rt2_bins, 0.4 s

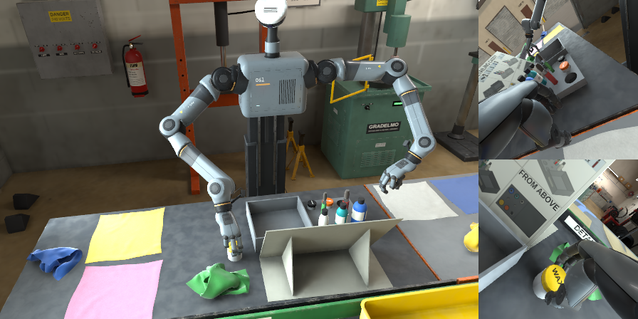R 573 -243 875, 0 -1 -100, 98 18 0, 45, tips 16 15 123, 26 77 124, 6 76 124, -13 40 62. L 408 430 942, 1 0 -100, -18 98 0, 44, tips 17 -16 124, 26 -77 125, 6 -77 124, -13 -41 66. Base. Camera 1511 -302 1782, -86 8 -50, 12 99 -4

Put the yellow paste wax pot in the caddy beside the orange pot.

0 128 128 132 128 128 128 174 128 128 128 128 128 128 128 128 128 128 129 125 128 128 128 128 128 128 138 128 128 128 128 128 128 128 128 128 128 128 128 128 128 128
